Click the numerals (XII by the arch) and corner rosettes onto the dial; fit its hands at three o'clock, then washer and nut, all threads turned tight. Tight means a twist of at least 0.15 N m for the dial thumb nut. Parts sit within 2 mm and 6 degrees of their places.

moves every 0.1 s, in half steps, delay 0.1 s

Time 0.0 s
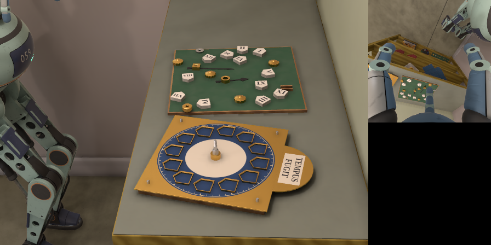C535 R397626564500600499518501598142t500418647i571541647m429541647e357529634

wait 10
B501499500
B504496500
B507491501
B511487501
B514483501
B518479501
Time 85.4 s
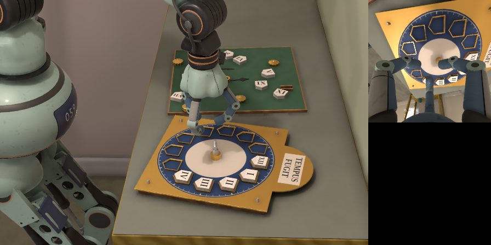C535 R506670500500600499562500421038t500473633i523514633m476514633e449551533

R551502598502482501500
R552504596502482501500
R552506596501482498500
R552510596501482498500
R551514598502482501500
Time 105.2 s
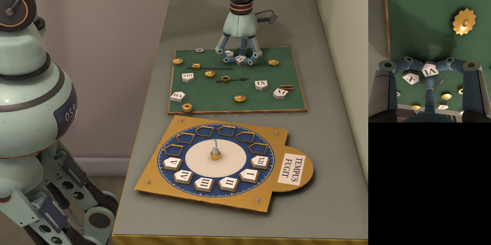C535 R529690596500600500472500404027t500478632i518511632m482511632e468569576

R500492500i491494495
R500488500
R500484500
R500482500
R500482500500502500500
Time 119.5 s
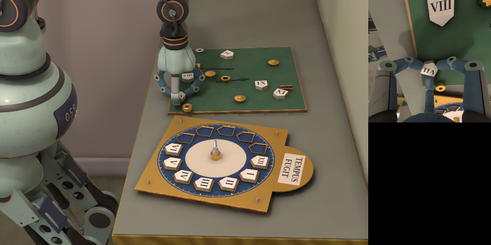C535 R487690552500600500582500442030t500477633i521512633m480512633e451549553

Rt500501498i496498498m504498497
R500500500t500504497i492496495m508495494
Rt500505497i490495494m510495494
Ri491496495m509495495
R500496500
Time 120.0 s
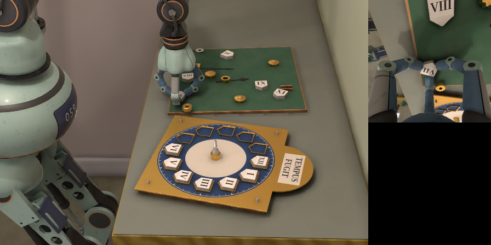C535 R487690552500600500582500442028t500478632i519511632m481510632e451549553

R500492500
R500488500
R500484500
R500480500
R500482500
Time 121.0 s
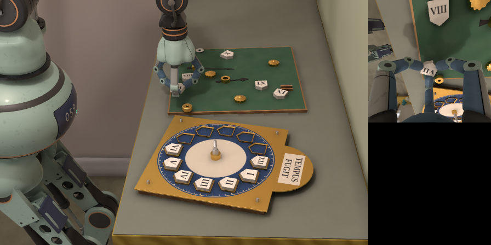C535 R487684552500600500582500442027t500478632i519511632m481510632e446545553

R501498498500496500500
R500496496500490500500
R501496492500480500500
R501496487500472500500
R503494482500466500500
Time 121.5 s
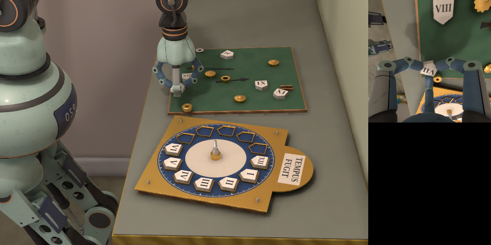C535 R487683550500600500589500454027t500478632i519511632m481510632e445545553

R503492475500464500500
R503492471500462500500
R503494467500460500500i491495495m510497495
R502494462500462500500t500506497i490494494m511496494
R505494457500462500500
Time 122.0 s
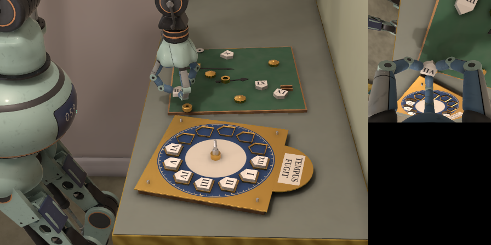C535 R488681542500600500599500488027t500478632i519511632m482510632e444544549

R506494453500462500500
R506496448500460500500
R504498448500460500500
R506498448500462500500
R506498448500462500500
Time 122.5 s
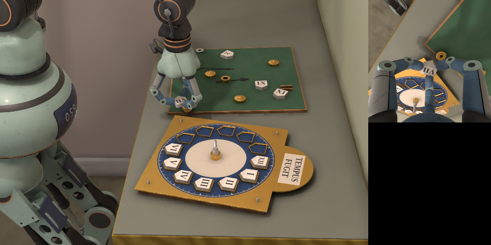C535 R490680528500600500597500525027t500478632i519511632m482510632e444545543

R506500448500462500500
R506502448500460500500
R504504452500460500500
R505504457498462499500
R504504458498462499500
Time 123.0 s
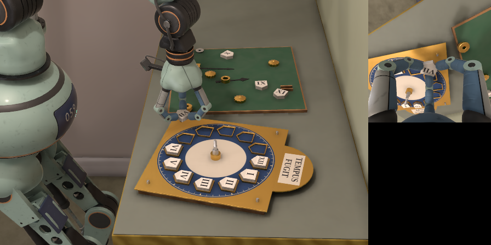C535 R491681514500600500581500558027t500478632i519511632m482510632e446548537

R503504465500462500500
R504504469500460500500
R503506475498460499500
R501506481498464499500
R502506486500470500500
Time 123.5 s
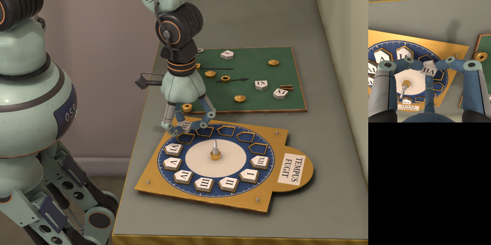C535 R492682506500600500555500583027t500478632i519510632m482510632e447550533

R500506489500478500500t500504498i492495495m510497495
R500508494500486500500t500503498i493496496m508498496
R501508498
R501506498
R500504500
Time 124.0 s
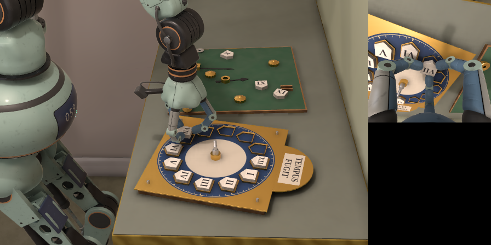C535 R492684505500600500545500589028t500478632i520510632m482510632e448551531

hold
hold
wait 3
R500504500
R500508500500502500500
R499508502
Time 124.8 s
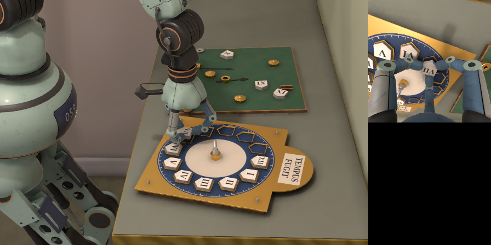C535 R492685505500600500546500589028t500478632i520510632m482510632e449552531

R499506502500502500500
R499506502500502500500
R500508500
R500506500
Rt500503499i494497497m506499497
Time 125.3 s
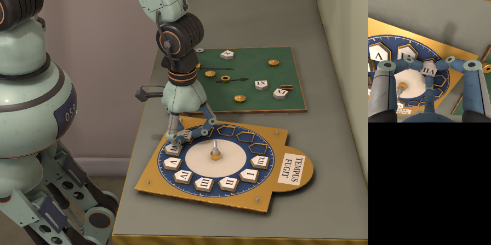C535 R492687505500600500547500588028t500478632i520510632m482510632e450553531

R500502500t500501500i498499499m502499499
Rt500499500i501500500m499500500
Rt500497500i502501500m497501500
Ri502501500m498501500
hold
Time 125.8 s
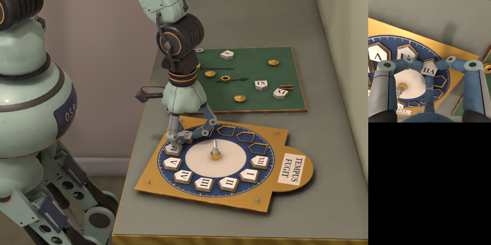C535 R492687505500600500547500588031t500477631i521511632m480510632e450553531

hold
Rt500498501
Rt500497502
hold
Rt500497502
Rt500496502
R500496500
R500490500
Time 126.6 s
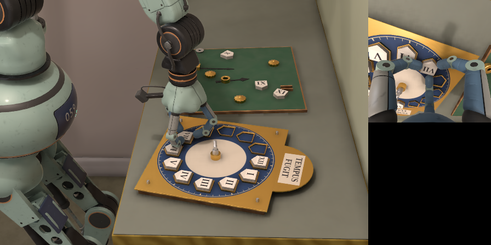C535 R492687505500600500547500588033t500475631i522512632m479511632e450553531

R498488499
R496488499t500502500m499501500
Ri500501500
Rm499501500
Rt500507499i495498500m505498500
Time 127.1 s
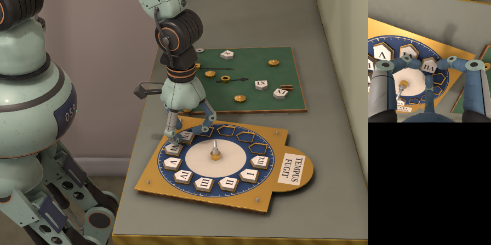C535 R491684505500600500547500588034t500474633i522512632m479512632e448551531

Rt500512500i490495500m510495500
Rt500511500i490495500m510495500
Rt500499499i499500499m502499499
Rt500502498i495497497m505497497
Rt500502500i497498500m502499500
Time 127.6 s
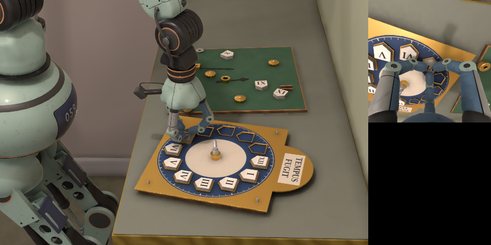C535 R491684505500600500547500588017t500483632i514508632m487508632e448551531

Rt500503501i497498501
Rt500499501i501501501m499500501
Rt500503499i496498498m505497498
Rt500502500i499499500m501500500
Rt500503498i497498498m503498498
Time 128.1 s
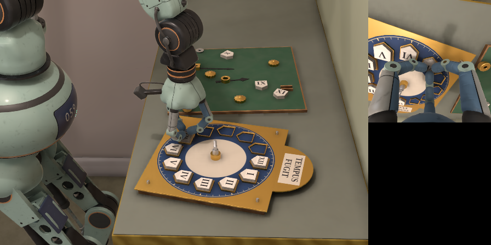C535 R491684505500600500547500588007t500488632i510506631m491505631e448551531

Rt500499501i501501501m499501501
Rt500500501i501501501m498501501
R500504500
R500508500
R500510500i500500501
R500512500
R500516500
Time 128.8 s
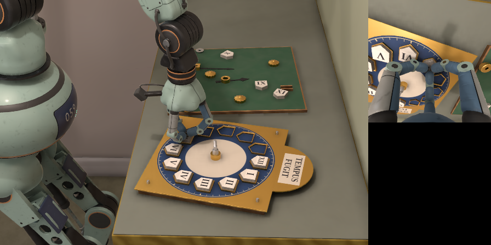C535 R491685505500600500547500588008t500488632i510506632m490506632e449552531

R500524500
R500532500
R499538502t500502500i497498499m503498499
R499542502t500504499i494496497m506496497
R499542502t500507498i491494496m509494496
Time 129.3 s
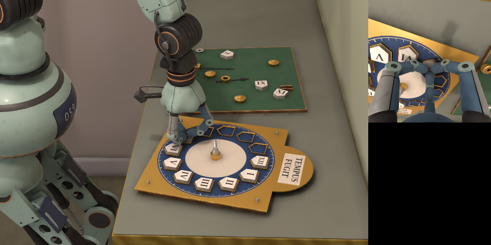C535 R491687505501600499547500588006t500489629i509506628m491506629e450553530

R499540502t500505500i493496498
Rm506496499
Rt500503502
hold
R499534502t500503502i495498500m506496500
R499522502t500501503i498500502m503498502
R499506502t500496505i503503505m498501505
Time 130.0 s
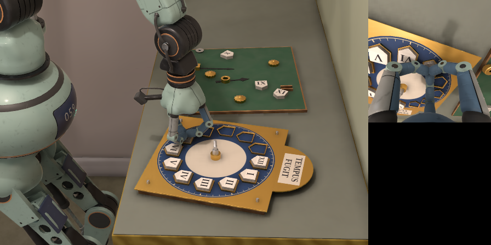C535 R492687505501600499547500588000t500491627i506503626m493505627e450553530

R499490502t500493506i507505506m494503506
R499474504t500488505i511507505m489506505
R499464508t500481504i514509503m483509503
R501466520t500487502m488506501
R500474537500502500500t500494500m494504500
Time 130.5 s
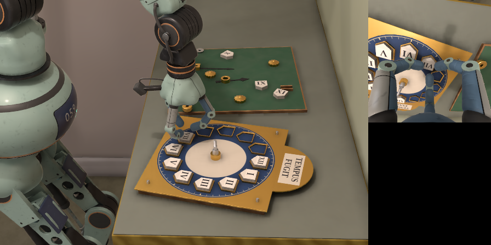C535 R491680507500600500547500588035t500473634i520512633m478512633e446549533

R502480555500504500500t500500499
R502486576500504500500
R501492593502504501500i501500500
R501496604502506501500
R502500608502508501500
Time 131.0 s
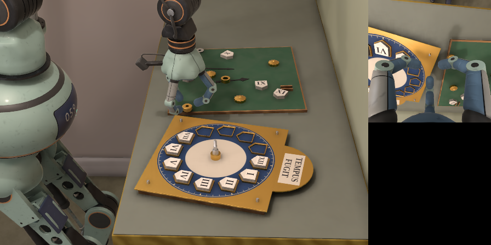C535 R492677526500600500550500586038t500473633i523514633m477514633e443545542

R503502611500508500500
R501504610500506500500
R500506612502506501500
R502508607502506501500
R502510596502506501500
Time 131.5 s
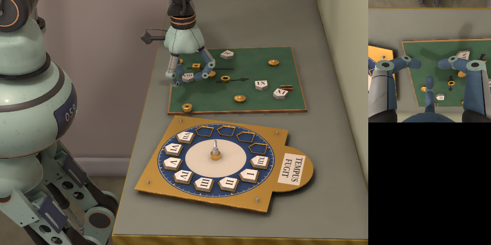C535 R492678559500600499556501583038t500473633i523514633m477514633e444544557

R501512582
R502512565502502501500
R501510546500502500500
R501506524
R500504511503502499500
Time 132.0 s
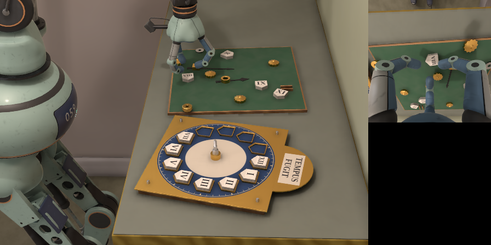C535 R493681574500600499558501581038t500473633i523514633m477514633e446546564

R501504503
hold
hold
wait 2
R498508499
R498518499500498500500
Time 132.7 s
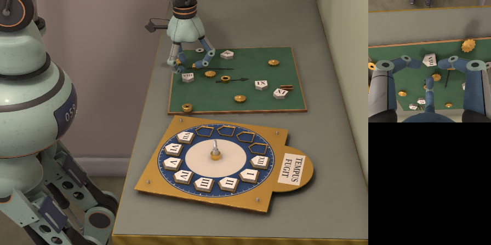C535 R493681575500600500559500581038t500473633i523514633m477514633e447546564

R499524502
R499526502500498500500
R499526502
R500522500500498500500
R500516500
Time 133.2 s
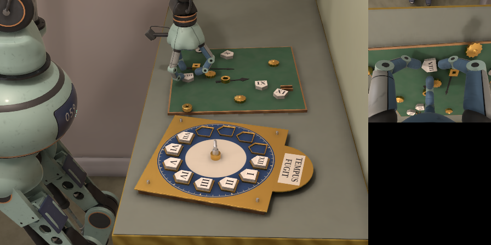C535 R493688575500600500558500582038t500473633i523514633m477514633e452550565

R500510500
hold
hold
Rt500505500i495497500m504497500
hold
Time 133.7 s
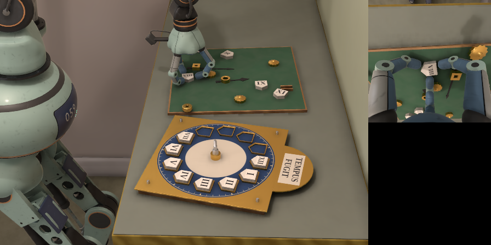C535 R493690575500600500557500582036t500474633i523513633m478513633e453551565

Rt500505500i495497500m504497500
Rt500503500i495497500m504497500
Rt500500499i497498498m502499499
Rt500503497i494496495m506497496
Rt500506496i490494493m510494493
Rt500507495i490494493m510494493
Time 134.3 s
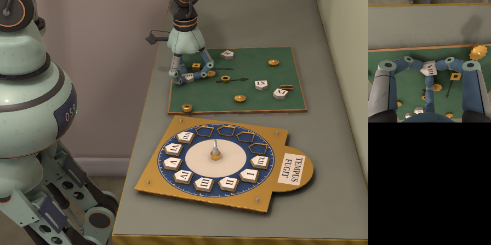C535 R493690575500600500557500582027t500477632i518510632m481511632e453551565

Rt500507496
R500496500
R500492500
R500488500
R500484500
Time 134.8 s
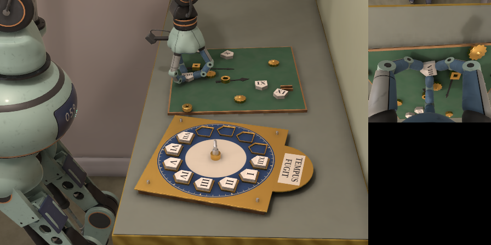C535 R493688575500600500557500582027t500477632i518511632m481510632e452550565

R500482500
R500482500
R500486500
R500490500
R500494500
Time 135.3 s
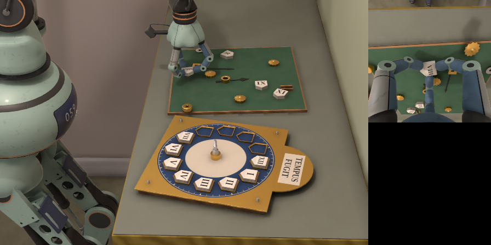C535 R493684575500600500557500582027t500477632i518511632m481510632e449548564

hold
hold
hold
R501500498500506500500
R500498494500516500500
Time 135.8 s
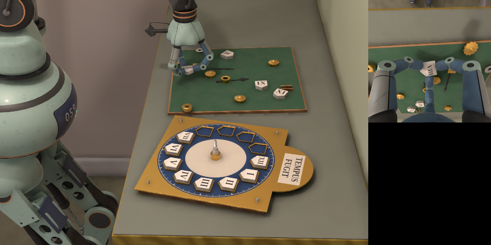C535 R493684575500600500559500581027t500477632i518511632m481510632e449547564

R500496489500526500500
R502496484500534500500
R504496478500538500500i491493493
R505496472498538499500
R505494465498538499500
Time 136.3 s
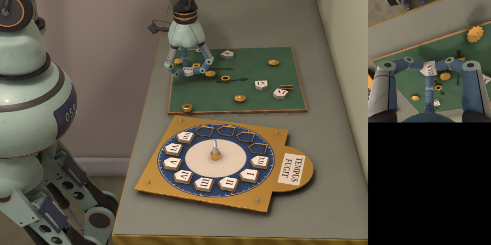C535 R493683570500600500581500559027t500477632i518510632m481510632e448547562

R507494462500538500500
R508494454500540500500
R508494449500540500500
R508494443500538500500
R510494437497538501500
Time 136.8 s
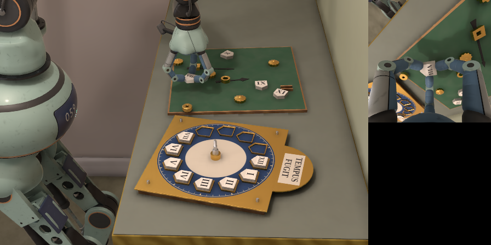C535 R495681559500600500595500530027t500477632i518510632m481510632e448546557

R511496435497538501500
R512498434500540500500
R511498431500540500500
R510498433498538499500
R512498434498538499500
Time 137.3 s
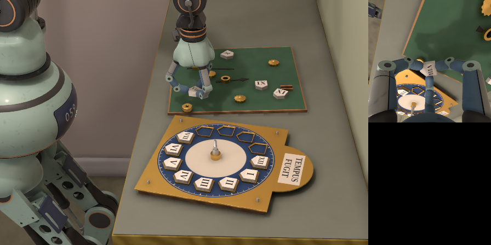C535 R498680538500600500599500490027t500477632i518510632m481510632e448548548

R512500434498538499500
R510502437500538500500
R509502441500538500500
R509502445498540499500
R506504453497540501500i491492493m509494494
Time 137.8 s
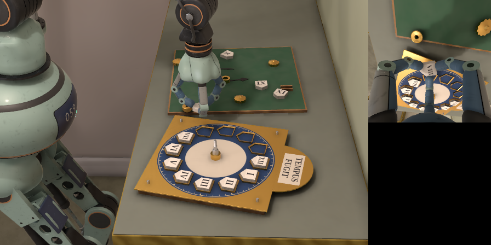C535 R501680522500600500589500455027t500477632i518510632m481510632e450550540

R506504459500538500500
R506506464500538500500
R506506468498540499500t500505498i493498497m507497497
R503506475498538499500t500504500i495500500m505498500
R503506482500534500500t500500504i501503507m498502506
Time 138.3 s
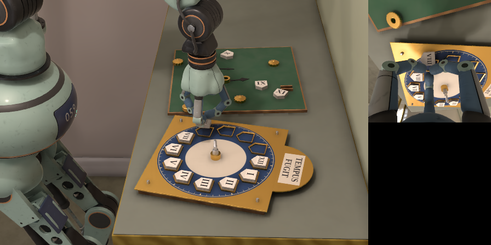C535 R502682512500600500567500426005t500486628i507504626m492504626e452553535

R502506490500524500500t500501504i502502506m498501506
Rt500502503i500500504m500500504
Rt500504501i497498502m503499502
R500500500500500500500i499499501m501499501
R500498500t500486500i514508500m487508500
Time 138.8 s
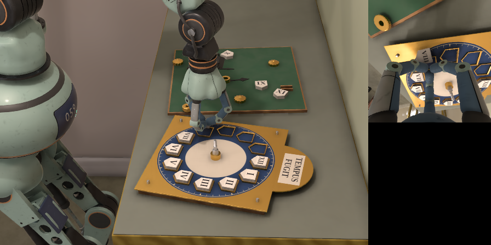C535 R503683511500600500558500419003t500489633i507504633m492505633e452554534

R500494500t500484501i516509500m485509500
R500492500t500487500
R500490500
R500488500
R500488500
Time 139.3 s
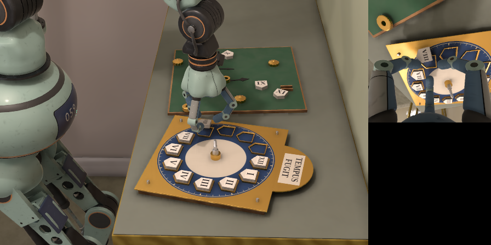C535 R503681511500600500558500419037t500473633i523513633m477513633e451553535

R500490500
R500492500
R500494500
hold
hold
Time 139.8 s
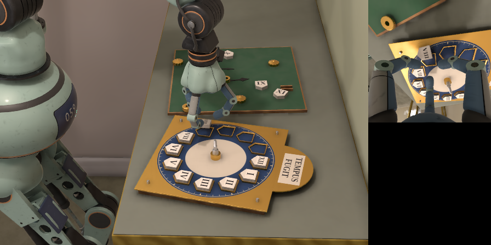C535 R503678511500600500558500419038t500473633i523513633m477514633e450551535

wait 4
R500502504496498500500
R500504511490496503500
R500506517486494503500
R499508523481492503500
R499508523479492504500
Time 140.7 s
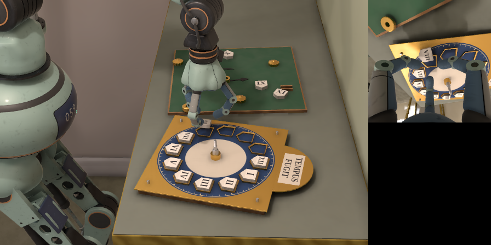C535 R502679513499600492561494421038t500473633i523513633m477514633e451551539

R499508523479492504500
R501506520483492504500
R501504513488494502500
R500502506493498501500
hold
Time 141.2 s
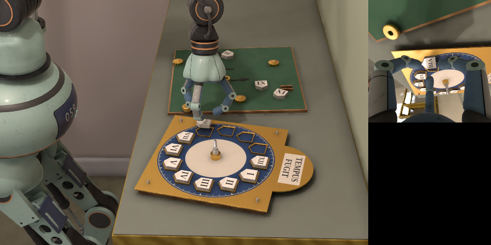C535 R503681518497597476566484427038t500473633i523513633m477514633e453552545

hold
hold
R500506500
R501512498
R499516497
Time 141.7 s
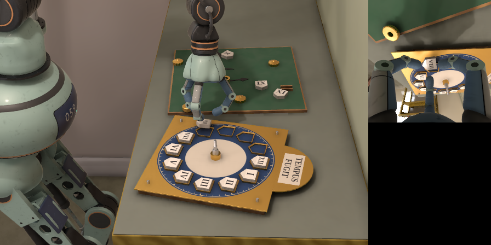C535 R503682518496597476566484427038t500473633i523513633m477514633e454553545

R500518496
R500516496
R499514497
R499508497
R501504498
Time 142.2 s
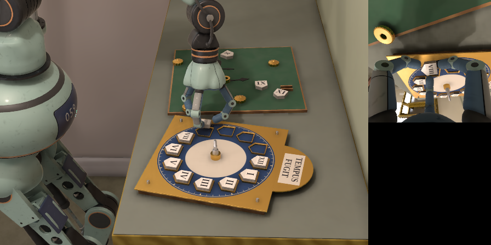C535 R502686517496597476566484427038t500473633i523513633m477514633e456555544

R500502500
hold
hold
Rt500507500i495497500m505497500
hold
Ri495497500m505497500
